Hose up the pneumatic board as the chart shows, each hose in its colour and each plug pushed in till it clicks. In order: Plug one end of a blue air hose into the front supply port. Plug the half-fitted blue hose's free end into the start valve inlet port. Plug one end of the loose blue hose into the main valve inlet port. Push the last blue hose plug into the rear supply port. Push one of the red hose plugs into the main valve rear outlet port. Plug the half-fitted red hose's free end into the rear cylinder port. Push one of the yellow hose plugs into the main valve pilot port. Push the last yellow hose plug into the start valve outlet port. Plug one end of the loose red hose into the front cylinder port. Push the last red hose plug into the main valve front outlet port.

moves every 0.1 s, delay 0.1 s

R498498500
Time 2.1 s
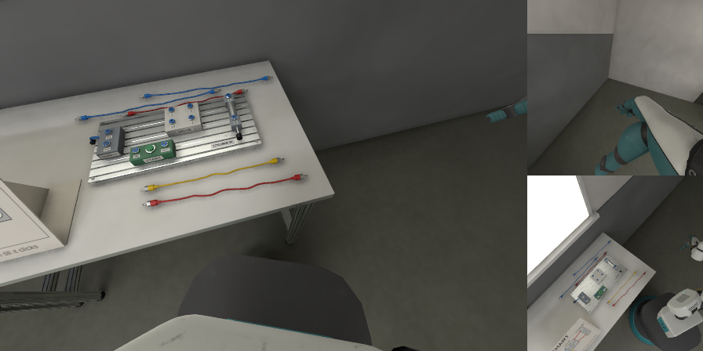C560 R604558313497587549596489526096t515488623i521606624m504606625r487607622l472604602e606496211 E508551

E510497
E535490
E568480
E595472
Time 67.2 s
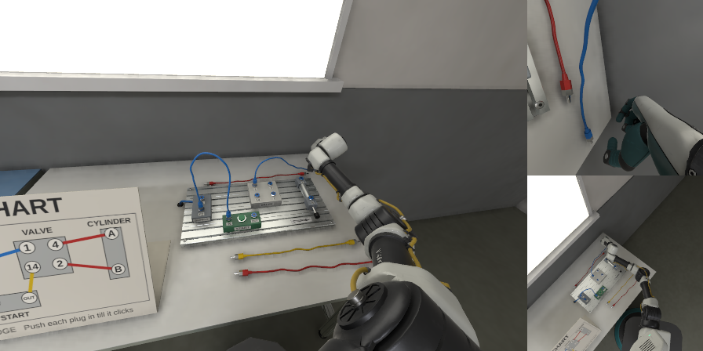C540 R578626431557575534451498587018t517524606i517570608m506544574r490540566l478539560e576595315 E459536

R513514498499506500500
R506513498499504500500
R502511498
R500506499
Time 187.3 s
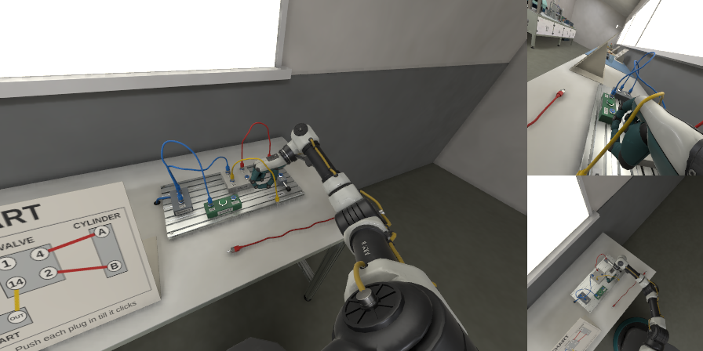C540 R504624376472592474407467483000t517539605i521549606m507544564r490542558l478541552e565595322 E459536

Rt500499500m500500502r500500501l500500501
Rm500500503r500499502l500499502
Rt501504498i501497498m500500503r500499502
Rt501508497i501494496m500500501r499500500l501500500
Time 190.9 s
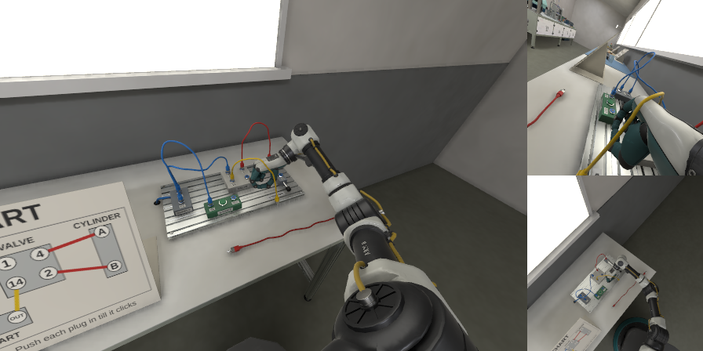C540 R504624376472592473407467483000t517539605i521549606m506544566r490542559l479541554e565595322 E459536

Rt500499500i499501500m500500497r500501497
Rm500501500r500500499
Rm500500502r500499502l500499501
Rm500500503l501499502
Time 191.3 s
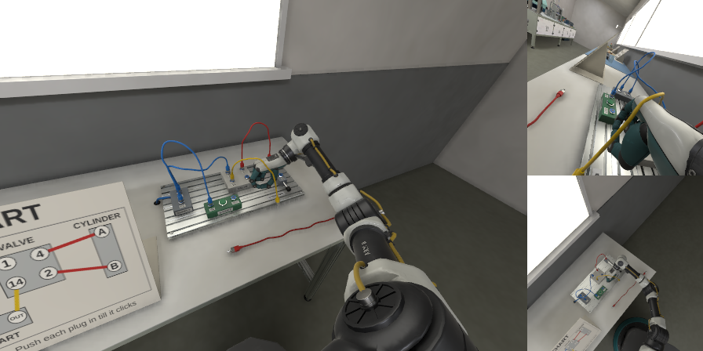C540 R504624376472592473407467483000t517538605i520550607m506545563r490543557l478542552e565595322 E459536

Rt501504498i501497498m500499503r500499503l501499502
Rt501507497i501494497m500500501r499500500
Ri501494497m500500498r500501498l500501499
Rt500501500i500499500l500501498
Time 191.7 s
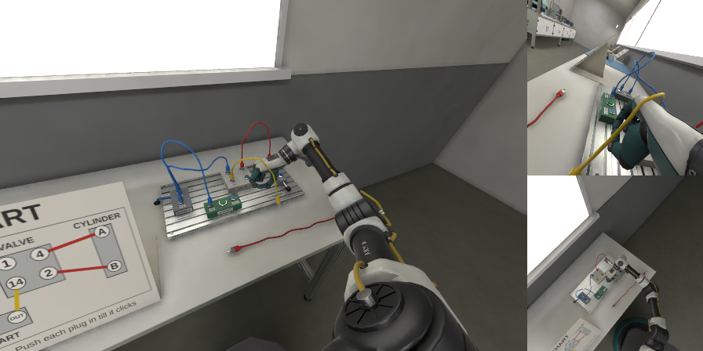C540 R504624376472592474407467483000t517539605i520550606m506544567r490542559l479540554e565595322 E459536

Rt500499500i500501500r500501498
Rm500500501r500500501l500499500
Rm500500502r500499502l500499502
Rt500502499i500499499m500500503
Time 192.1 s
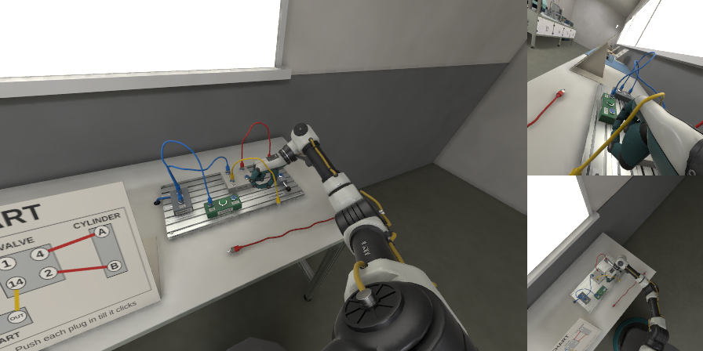C540 R504624376472592473407467483000t517538605i520551607m506544565r490542558l478541552e565595322 E459536

Rt501505498i501496498m500500501
Rt501507497i501494497m500500499r500501499l501501499
Rt501504498i501496498m500500497r500501497l501501498
Rt500499501i500501501
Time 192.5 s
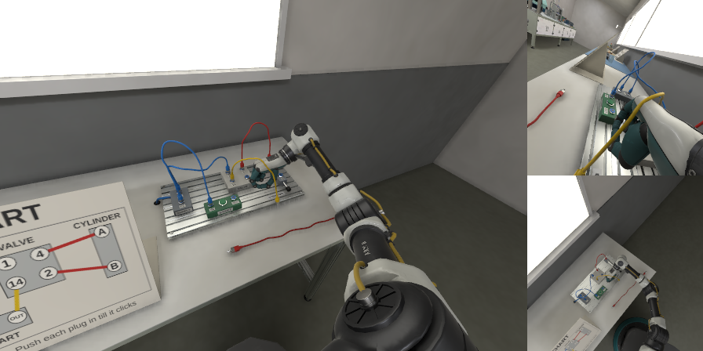C540 R504624376472592473407467483000t517539605i520550606m506544566r490542559l479541553e565595322 E459536

Rm500500499r500500499
Rt500499500m500500502r500499501l500500501
Rt501501499i500498499m500500503r500499503l500499502
Rt501505497i501495497m500500502r500500502
